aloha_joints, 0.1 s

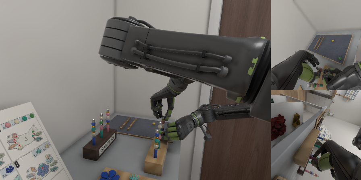R joints 69 -4 -96 41 -18 49 4, 534 216 69, 46 81 -37, -87 50 1, 1, tips 15 34 124, 16 55 125, 7 45 62, -10 43 56, -22 41 51. L joints 104 43 -112 106 58 -77 98, 540 217 155, 1 0 -100, -89 -45 0, 20, tips 15 -29 125, 24 -64 125, 6 -65 125, -10 -41 66, -22 -39 60. Torso joints 472. Base. Camera -65 479 404, 95 -22 -21, -22 -97 3
[1.820, 0.742, -1.957, 1.858, 1.016, -1.343, 1.702, 0.21, 0.015, -0.029, 0.125, 0.024, -0.064, 0.125, 0.006, -0.065, 0.125, -0.010, -0.041, 0.066, -0.022, -0.039, 0.060, 1.201, -0.063, -1.670, 0.710, -0.314, 0.864, 0.062, 0.01, 0.015, 0.034, 0.124, 0.016, 0.055, 0.125, 0.007, 0.045, 0.062, -0.010, 0.043, 0.056, -0.022, 0.041, 0.051, 0.472, 0.000, 0.000, 0.000]

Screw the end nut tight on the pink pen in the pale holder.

[1.793, 0.586, -1.933, 1.714, 1.140, -1.613, 2.062, 0.21, 0.015, -0.029, 0.125, 0.023, -0.064, 0.125, 0.006, -0.065, 0.125, -0.010, -0.040, 0.066, -0.021, -0.039, 0.060, 1.202, -0.061, -1.670, 0.715, -0.314, 0.861, 0.064, 0.00, 0.017, 0.049, 0.119, 0.019, 0.039, 0.119, 0.007, 0.045, 0.062, -0.010, 0.043, 0.056, -0.021, 0.041, 0.051, 0.472, 0.000, 0.000, 0.000]
